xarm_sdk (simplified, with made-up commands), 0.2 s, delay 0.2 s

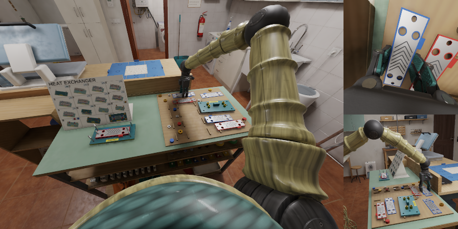R 856 -391 26, 0 0 -100, -99 14 0, 55. Base. Head -19 46. Camera 126 -27 598, 66 -23 -71, -33 -94 0
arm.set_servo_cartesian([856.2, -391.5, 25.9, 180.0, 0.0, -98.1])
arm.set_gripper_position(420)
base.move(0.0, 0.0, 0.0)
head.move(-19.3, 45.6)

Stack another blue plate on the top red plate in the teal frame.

arm.set_servo_cartesian([854.0, -389.0, 84.2, 179.6, 0.1, -97.2])
arm.set_gripper_position(347)
base.move(0.2, 0.0, 0.0)
